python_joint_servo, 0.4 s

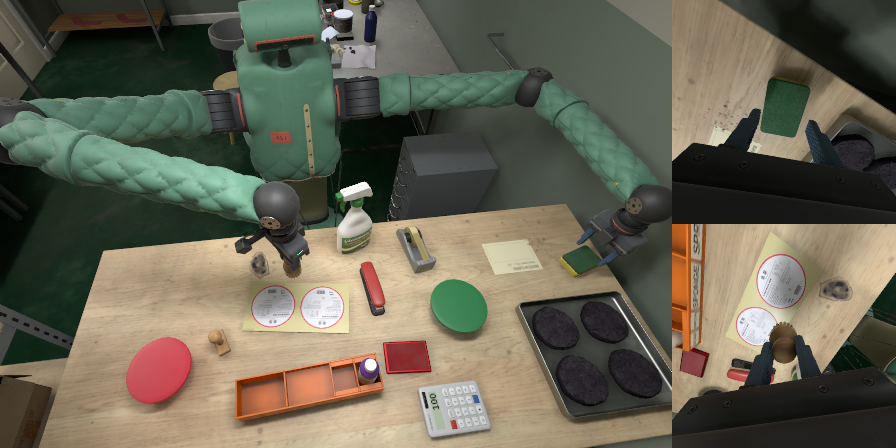R joints 127 33 -112 114 -62 78 -52, 647 -49 1083, 0 0 -100, -83 -55 0, 30. L joints 125 79 -123 85 -84 92 -73, 697 778 974, 0 0 -100, 97 23 0, 64. Torso joints 556. Base. Camera 1043 -2 1771, -57 9 -82, 17 99 0
right.servo_j([2.218, 0.584, -1.956, 1.993, -1.080, 1.363, -0.901])
right.gripper.move(0.030)
left.servo_j([2.188, 1.385, -2.145, 1.476, -1.469, 1.606, -1.274])
left.gripper.move(0.064)
torso.move(0.556)
base.move(0.000, 0.000, 0.000)

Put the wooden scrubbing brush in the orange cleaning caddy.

right.servo_j([2.172, 0.493, -1.989, 1.763, -1.080, 1.379, -0.847])
right.gripper.move(0.000)
left.servo_j([2.189, 1.387, -2.145, 1.479, -1.470, 1.606, -1.273])
